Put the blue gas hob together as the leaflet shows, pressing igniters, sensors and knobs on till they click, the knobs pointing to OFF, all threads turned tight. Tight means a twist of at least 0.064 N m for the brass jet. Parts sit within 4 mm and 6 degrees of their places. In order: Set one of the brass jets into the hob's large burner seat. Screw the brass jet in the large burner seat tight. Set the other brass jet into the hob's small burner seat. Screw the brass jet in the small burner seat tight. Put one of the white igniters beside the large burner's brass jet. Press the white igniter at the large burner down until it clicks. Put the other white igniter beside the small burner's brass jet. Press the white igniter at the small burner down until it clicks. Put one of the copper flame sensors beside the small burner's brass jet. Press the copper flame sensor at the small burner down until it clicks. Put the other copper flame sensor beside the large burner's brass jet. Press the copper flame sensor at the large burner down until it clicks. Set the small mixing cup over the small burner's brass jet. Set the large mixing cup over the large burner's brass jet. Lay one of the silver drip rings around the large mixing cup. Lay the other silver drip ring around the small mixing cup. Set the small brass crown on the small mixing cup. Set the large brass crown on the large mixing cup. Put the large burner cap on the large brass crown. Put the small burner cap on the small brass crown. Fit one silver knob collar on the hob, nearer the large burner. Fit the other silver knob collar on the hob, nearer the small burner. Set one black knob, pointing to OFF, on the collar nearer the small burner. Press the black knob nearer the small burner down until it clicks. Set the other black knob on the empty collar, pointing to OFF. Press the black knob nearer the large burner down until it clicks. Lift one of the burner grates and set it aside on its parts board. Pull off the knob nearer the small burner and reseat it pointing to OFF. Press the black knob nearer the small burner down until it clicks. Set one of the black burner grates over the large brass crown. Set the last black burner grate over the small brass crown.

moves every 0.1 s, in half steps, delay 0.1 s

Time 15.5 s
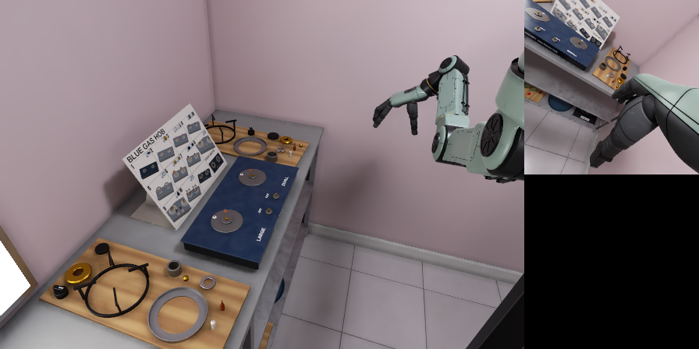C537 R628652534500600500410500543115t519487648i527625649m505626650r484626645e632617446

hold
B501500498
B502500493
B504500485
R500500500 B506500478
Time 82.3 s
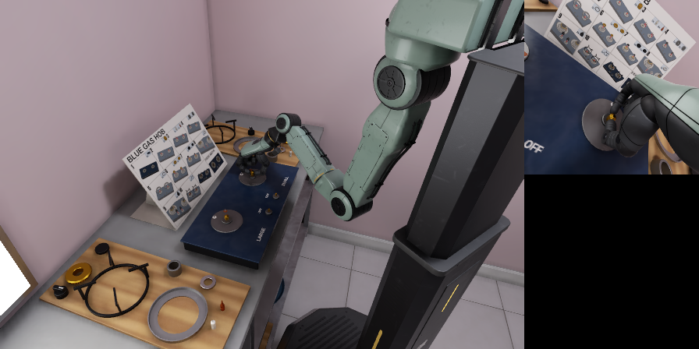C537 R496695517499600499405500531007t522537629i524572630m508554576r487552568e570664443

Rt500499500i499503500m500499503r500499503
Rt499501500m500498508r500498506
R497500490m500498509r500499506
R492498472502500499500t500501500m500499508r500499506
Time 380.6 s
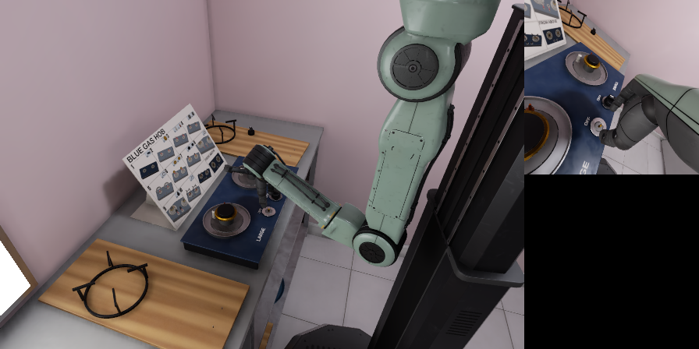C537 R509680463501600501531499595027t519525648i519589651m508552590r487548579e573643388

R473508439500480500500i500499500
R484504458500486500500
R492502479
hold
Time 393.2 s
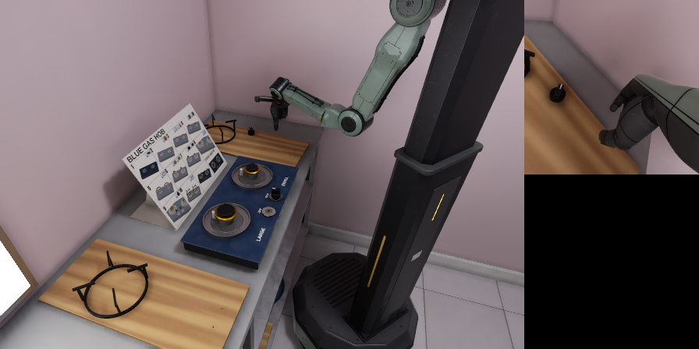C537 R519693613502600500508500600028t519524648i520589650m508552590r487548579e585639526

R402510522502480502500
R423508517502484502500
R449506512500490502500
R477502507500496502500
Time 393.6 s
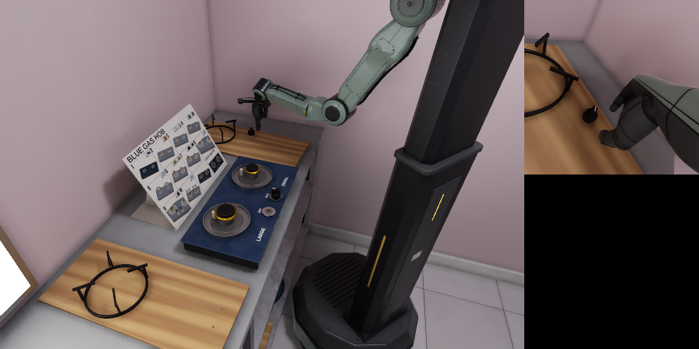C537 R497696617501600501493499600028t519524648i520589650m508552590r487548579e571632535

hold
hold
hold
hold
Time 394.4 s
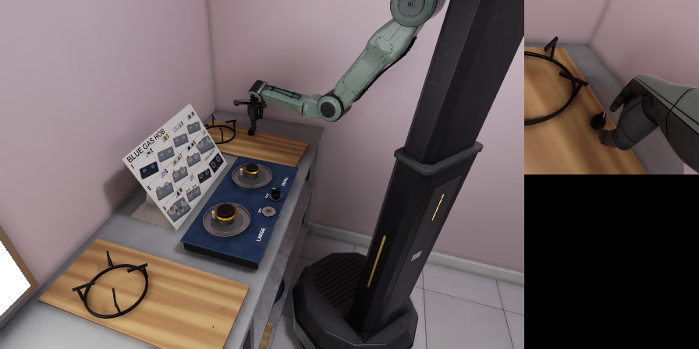C537 R494699618500600502493498600028t519524648i520589650m508552590r487548579e569631536

R492530501
R494524501
R498514498
hold
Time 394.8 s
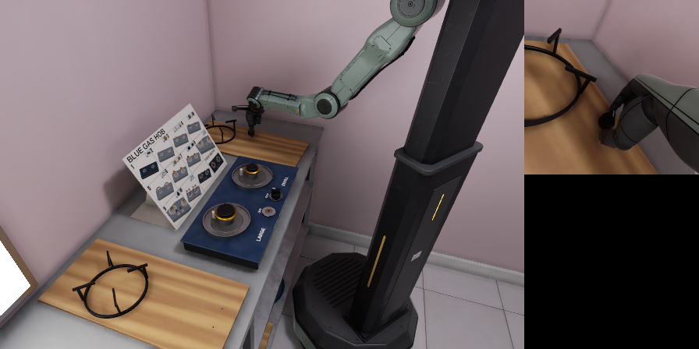C537 R492706619499600502494498600028t519524648i520589650m508552590r487548579e566629538

hold
Rt501501500i500499500
Rt500504500i500496500
hold
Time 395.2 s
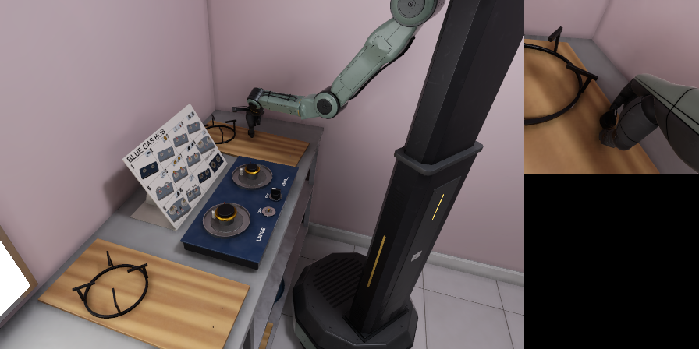C537 R492706618499600502494498600027t519524648i520589650m508552590r487548579e566629538

Rt500504500i500496500
Rt500504500i500496500
Ri500496500
Rt500504500i500495500
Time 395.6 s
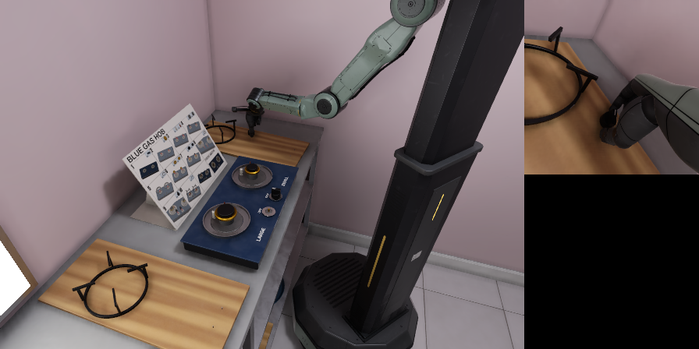C537 R492706618499600502494498600020t519529648i520583650m508552590r487548579e566629537

Rt500504500i500495500
Rt500504500i500495500
Rt501500500i500499500
Rt501506499i501494499m500500499r500500499
Rt501512497i502489497m500500496r500500496
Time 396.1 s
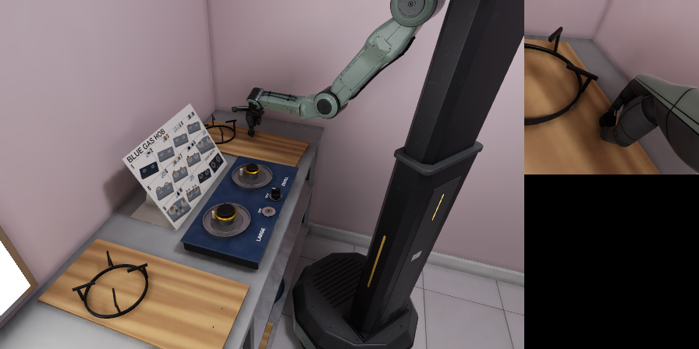C537 R492706618499600502494498600017t519530649i520580650m508552590r487548579e566629537

Rt501516496i502485496
Rm500500496r500500496
Rt501516496i502486496m500500496r500500497
Rm500500496r500500497
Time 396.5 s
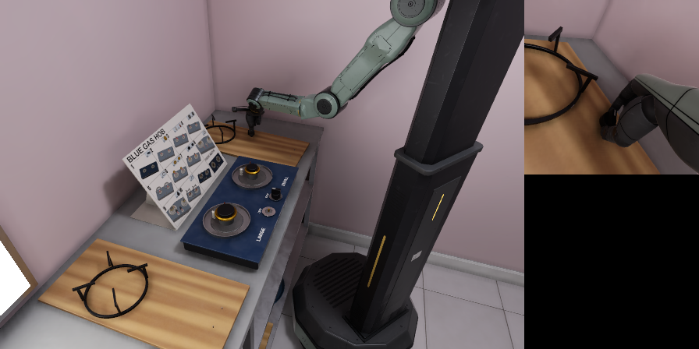C537 R492706618499600502494498600014t519532648i520578650m508552586r487548575e566629537

Rm500500496r500501497
R500496502m500500496r500501497
R500474502
R500446500m500500496r500501497
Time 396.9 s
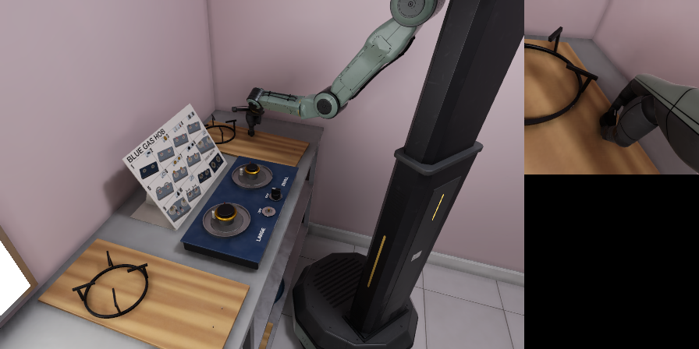C537 R492705619499600502494498600014t519532648i521578650m508552580r487549571e566630537

R500418498
R499400494
R503404473500498498500t502515497m500502499r500501498
R508418449500494498500
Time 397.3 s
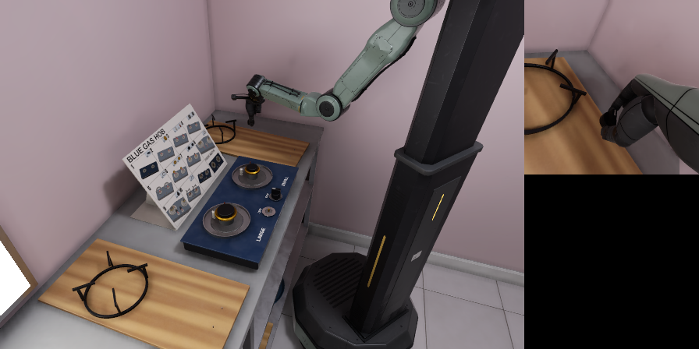C537 R492686617499600502494498600014t519532648i521578650m508552577r487550569e569632534

R511448422498490498500
R514476400498488498500
R517494391498488498500
R515500391496488498500
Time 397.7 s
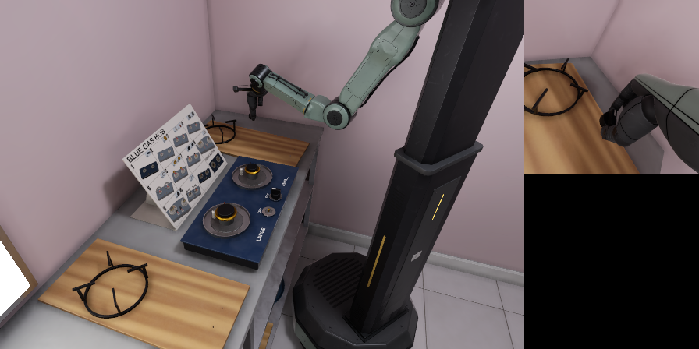C537 R495676599499600502486498599015t519532649i521578650m508554576r487551567e578638524

R516502391496486498500
R516504391498484500500
R516502391498484500500
R516502391498482498500
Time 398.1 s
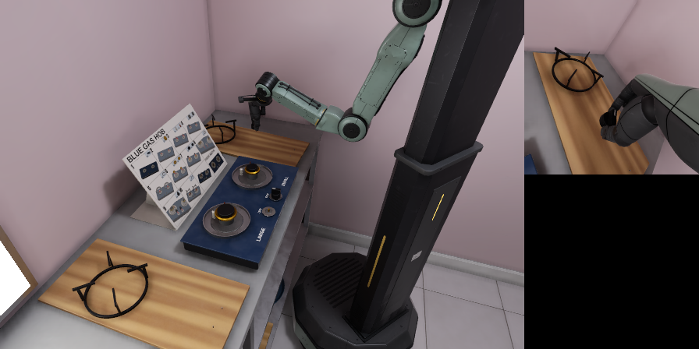C537 R498676575499600501476499597015t519532649i521578650m508554576r487551567e589642513

R516502391498480498500
R516502391498480500500
R515502391498480500500
R517502389498478498500t503515496r500501500
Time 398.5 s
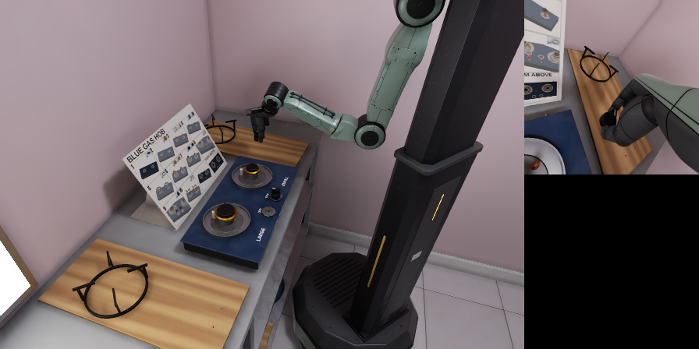C537 R501676554499600501463499593015t519532649i521578650m508554576r487551567e598643509

R515502391498476498500
R515502391498476500500
R515502391496474500500
R515502391496472498500
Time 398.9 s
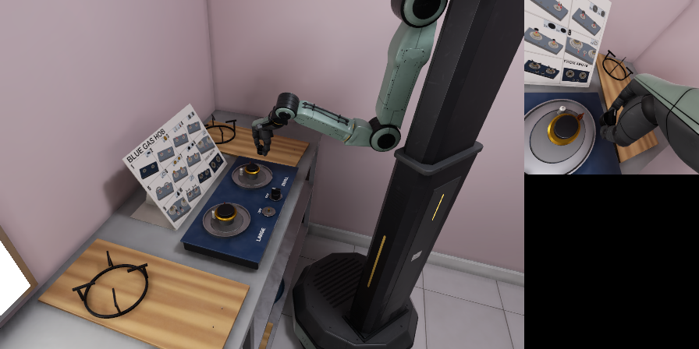C537 R505676526499600501446498584015t520532648i521578650m508554576r487552567e610643507

R515502389498472498500
R515502389498474500500
R515500391498472500500
R515502391498470500500
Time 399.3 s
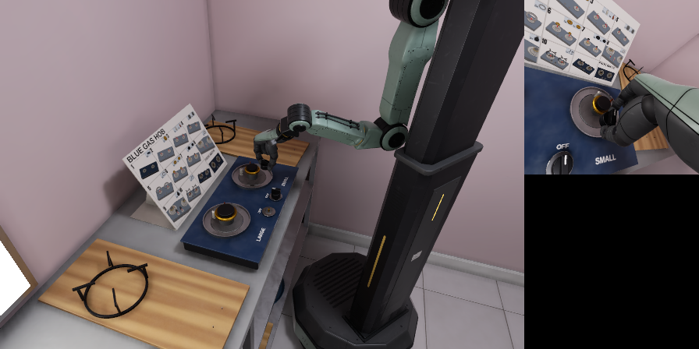C537 R509676502499600501430499571015t520532648i521578650m508554576r487552567e613643509

R515502391498470500500
R515504391498470500500
R514510400498472500500
R512520416498476500500
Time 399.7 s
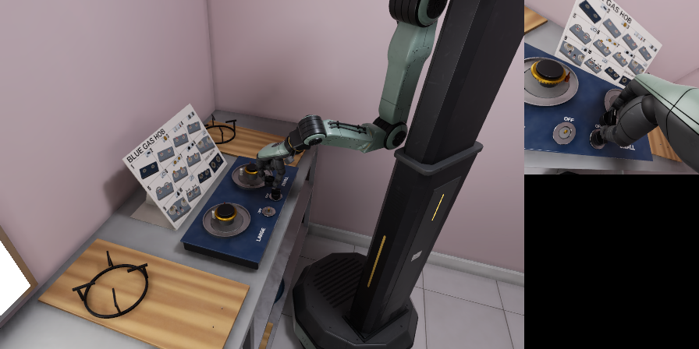C537 R512677481498600501417498556015t520532648i521579650m508554576r487552567e612643509

R508534447498486500500
R503540477
R501526494
R500508500
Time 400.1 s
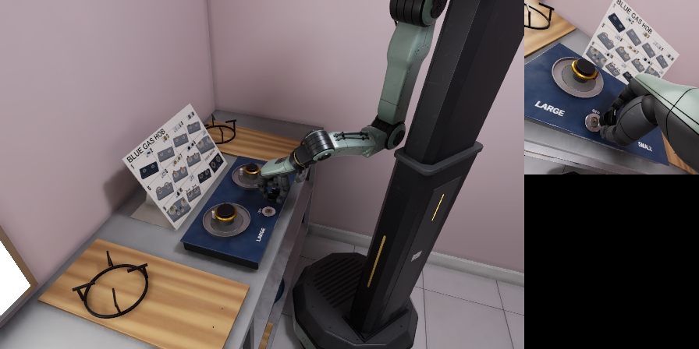C537 R514684469498600501411498546015t520532648i521578650m508554576r487552567e611643510

hold
hold
R489514493
R482526488500502498500
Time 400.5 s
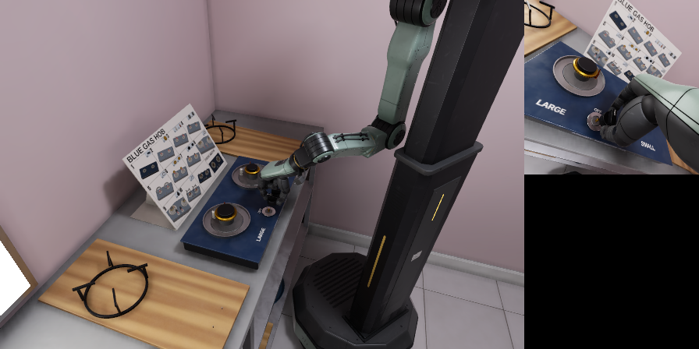C537 R514685469498600500411498546015t520532648i521578650m508554576r487552567e611643509

R485526490
R493524495502502500500
R500520500
R500518500
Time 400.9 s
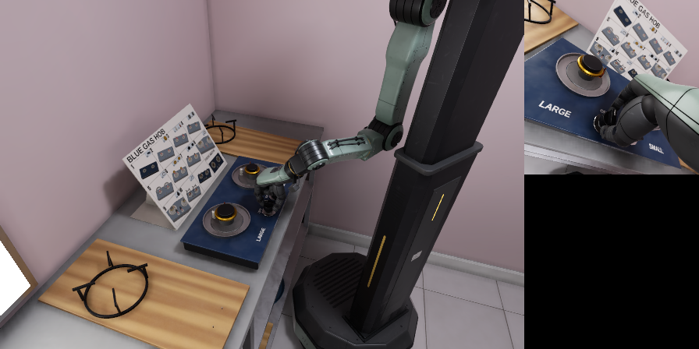C537 R511690467499600501412499548015t520532648i521578650m508554576r487552567e609643508

hold
R500502500
R500502500
hold
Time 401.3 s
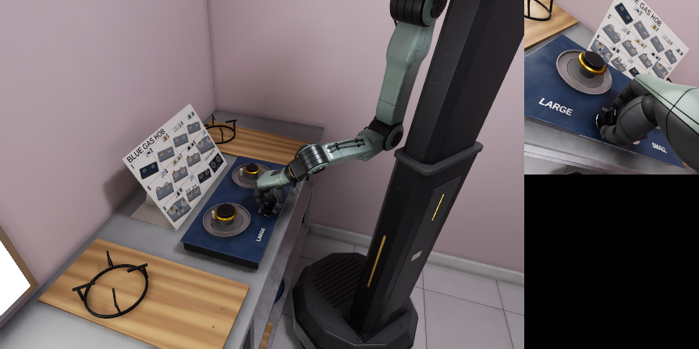C537 R511692467498600501412498548015t520532648i521578650m508554576r487552567e609643508

hold
R500502500500502500500
R500502500500506500500t501511497i502489497
Rt500504499i500496499
Rt500499500i500501500
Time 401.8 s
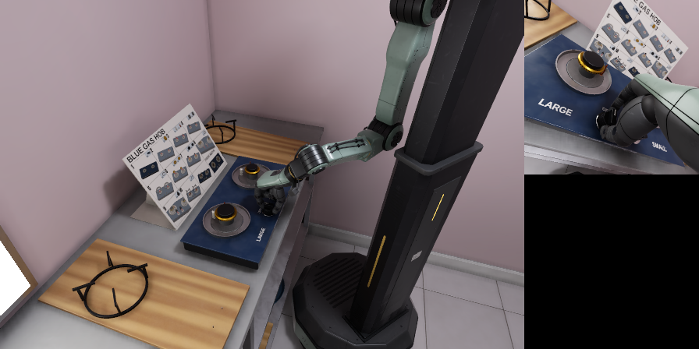C537 R511692467498600501413498550015t520532648i521579650m508554576r487552567e608643507

hold
Rt500499500i500501500
hold
Rt500497500i499503500
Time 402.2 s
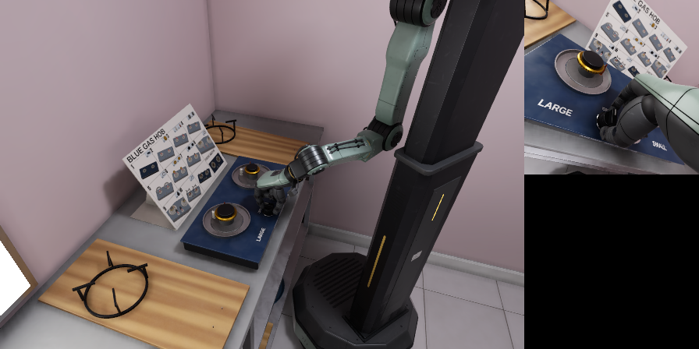C537 R511692467498600501413498550018t520530648i520581650m508554576r487552567e608643507

Rt500494500i499506500m500499504r500498504
Rm500500507r500497507
Rt500497500m500500507r500497508
R500496500m500500507r500499507
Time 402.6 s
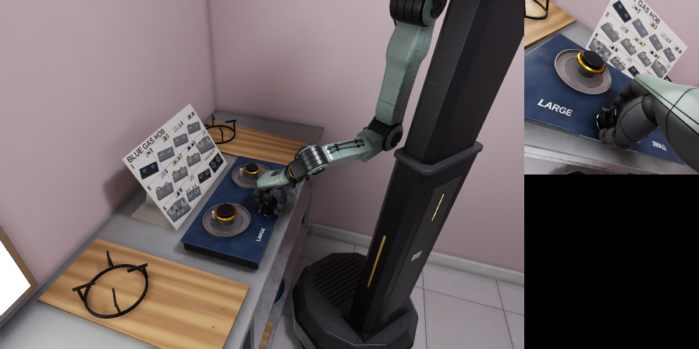C537 R511692467498600501413498550026t520525648i519587650m508554582r487549574e608643507

R500476500m500500503r500500505
R500456500m500500503r500500504
R500454500m500500502
R500462500
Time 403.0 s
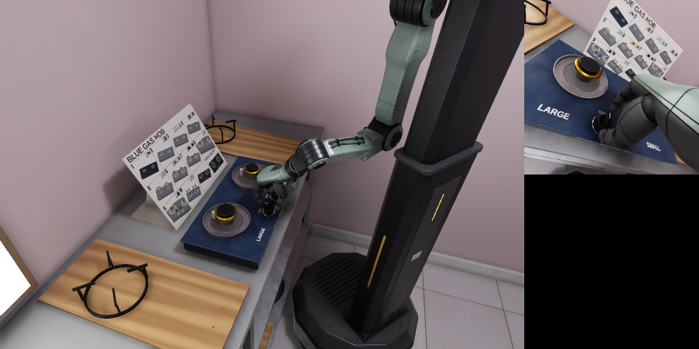C537 R511686467498600501413498550026t520525648i520587650m508553586r487549579e608643507

R500478500m500500502
hold
Rm500500502
Rm500499502
R502500498
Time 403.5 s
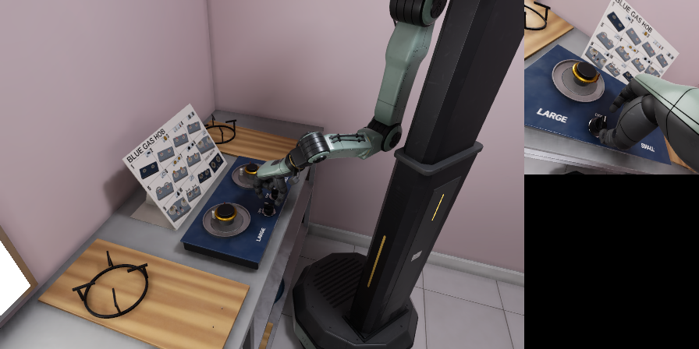C537 R511682467498600501413498550026t520525648i520587650m508553589r487548579e607643506

R517500492
R532502484
R536502482
R530502484
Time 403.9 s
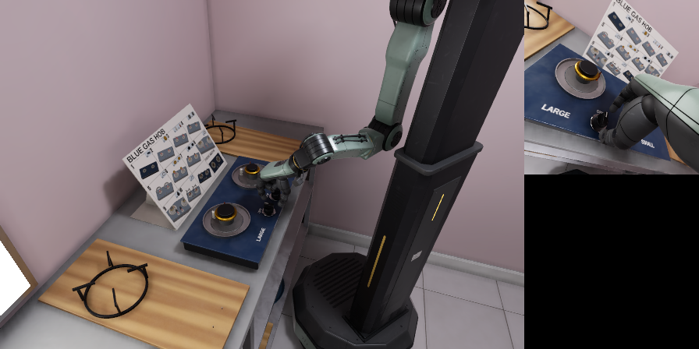C537 R515682465498600501413498550026t520525648i520587650m508552590r487549579e609643508

R515510492
R504520498
R500524500
R502528500
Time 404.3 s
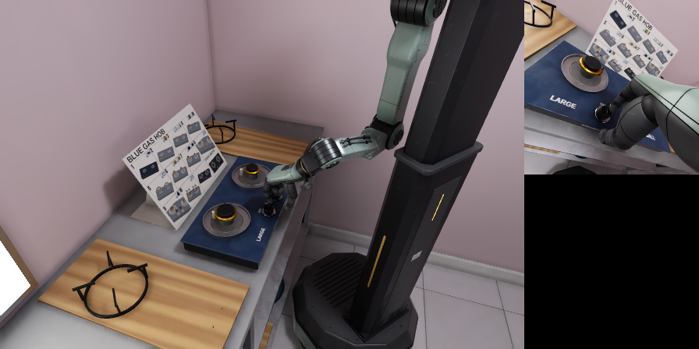C537 R519684463497600501414497550025t520525648i519586650m508552590r487548579e610643509

R502536502
R502542500i500502501
R502542500i500503502
Ri500504502
